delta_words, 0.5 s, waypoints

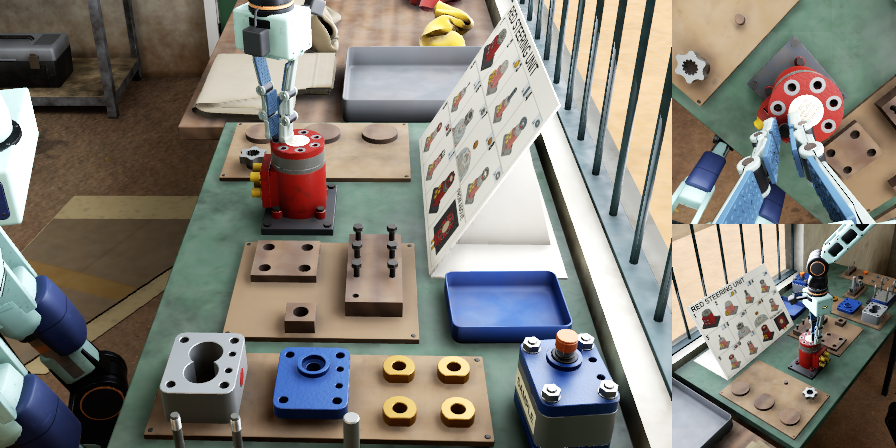R -98 559 1164, 0 100 0, 85 0 -52, 12. Base. Camera 1527, -1 53 85, 100 2 0

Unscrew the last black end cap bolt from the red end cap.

R up 1 ccw 2 open 15 B500500500
